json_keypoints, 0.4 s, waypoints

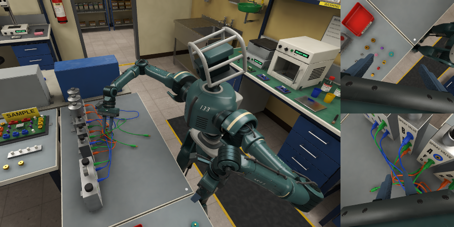R 493 -311 159, 35 36 -86, 71 -70 0, 27. L 332 316 291, 9 -24 -97, -93 -36 1, 110. Base. Camera 663 571 940, -44 -65 -62, -84 54 3
{"right": {"points": [450.8, -354.1, 262.6, 476.7, -294.6, 159.0, 509.9, -327.6, 158.9]}, "left": {"points": [321.4, 345.4, 407.4, 270.9, 293.0, 291.9, 392.4, 339.2, 291.1]}, "base": [0.0, 0.0, 0.000]}

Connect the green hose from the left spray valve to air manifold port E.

{"right": {"points": [444.6, -343.9, 234.3, 433.6, -280.2, 130.5, 479.4, -289.6, 130.4]}, "left": {"points": [321.8, 345.3, 407.5, 271.4, 292.8, 292.0, 392.9, 339.1, 291.2]}}
